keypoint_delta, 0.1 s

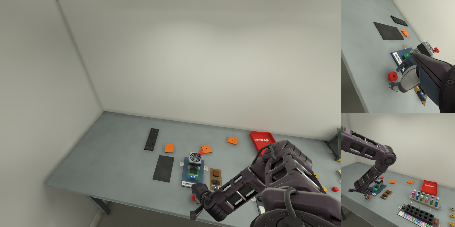R 115 735 248, 0 100 0, -26 0 97, 20, tips 12 16 104, 13 62 105, 5 36 62, -8 34 56, -18 32 50. Base. Camera 758, 0 66 75, 100 0 0

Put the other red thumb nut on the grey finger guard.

R498508500501501495498501504t500499500m500500500r500500500l500500500 B500500500
